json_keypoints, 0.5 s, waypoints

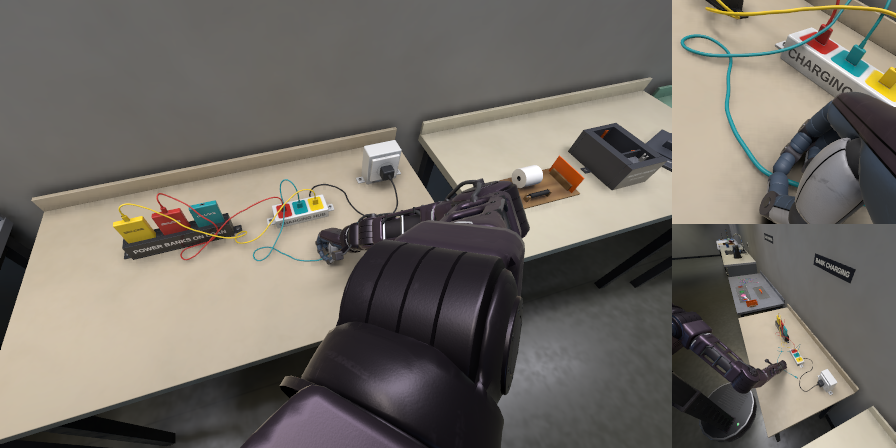R 325 -434 0, 16 31 -94, 89 -46 1, 0, tips 15 29 90, 16 39 91, 6 37 55, -8 36 49, -18 35 44. Base. Head -61 53. Camera 85 -69 718, 29 -53 -80, -88 -48 0
{"arm": {"points": [305.7, -470.4, 112.8, 316.6, -429.1, 0.2, 334.4, -438.3, 0.4], "thumb": [15.1, 28.7, 90.4], "index": [16.4, 39.5, 91.1], "middle": [5.7, 37.0, 54.5], "ring": [-8.0, 35.7, 49.0], "little": [-18.1, 34.7, 43.7]}, "base": [0.0, 0.0, 0.000], "head": [-1.071, 0.921]}

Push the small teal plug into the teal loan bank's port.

{"arm": {"points": [231.5, -409.3, 114.5, 246.2, -374.8, 0.1, 262.1, -387.0, 0.2], "thumb": [15.1, 32.7, 88.4], "index": [17.7, 35.2, 87.8], "middle": [5.7, 37.1, 54.7], "ring": [-8.1, 35.9, 49.0], "little": [-17.9, 34.7, 43.7]}, "head": [-1.068, 0.921]}
